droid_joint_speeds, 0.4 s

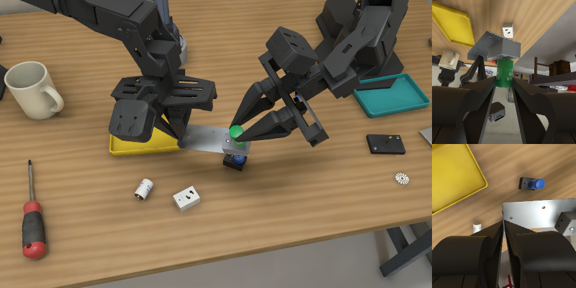R joints 61 34 60 -2 74 84, 337 16 122, 14 17 -98, 36 91 21, 0. L joints 35 4 111 67 40 -85, 381 104 180, 15 -82 -56, 97 23 -8, 20. Camera 687 23 580, -58 9 -81, 12 99 2

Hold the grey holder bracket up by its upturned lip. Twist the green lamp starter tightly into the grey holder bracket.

[0.00, 0.00, 0.01, 0.00, -0.04, 0.00, 1.00, -0.01, 0.00, 0.00, -0.05, 0.00, 0.01, 0.85]
